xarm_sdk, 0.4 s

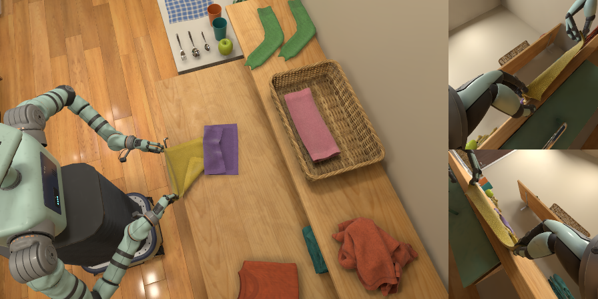R 451 -85 830, 64 25 -72, 58 45 68, 0, tips 13 32 105, 18 41 105, 7 45 107. L 432 153 807, 74 -35 -58, -52 25 -82, 28, tips 13 -19 104, 18 -60 105, 3 -59 105. Base. Camera 599 -460 2130, 8 37 -93, 96 -29 -4
right.set_servo_cartesian([450.8, -85.2, 829.6, 136.9, 8.1, 120.3])
right.set_gripper_position(0)
right.move_thumb(13.1, 32.4, 105.4)
right.move_index(18.2, 40.9, 105.1)
right.move_middle(6.8, 44.6, 107.3)
left.set_servo_cartesian([432.4, 153.2, 806.8, -125.3, 0.0, -115.2])
left.set_gripper_position(296)
left.move_thumb(12.9, -19.0, 104.3)
left.move_index(18.5, -60.1, 105.2)
left.move_middle(3.0, -59.2, 105.1)
base.move(0.0, 0.0, 0.0)

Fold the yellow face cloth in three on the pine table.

right.set_servo_cartesian([449.2, -86.4, 833.9, 134.4, 1.3, 111.3])
right.move_thumb(16.1, 61.1, 91.7)
right.move_index(15.3, 23.0, 95.5)
right.move_middle(4.2, 32.5, 100.3)
left.set_servo_cartesian([425.0, 163.0, 802.4, -124.4, -0.2, -116.0])
left.set_gripper_position(282)
left.move_thumb(13.2, -18.2, 104.8)
left.move_index(17.3, -59.5, 105.3)
left.move_middle(3.2, -56.5, 104.3)
base.move(-0.1, 0.0, 0.0)
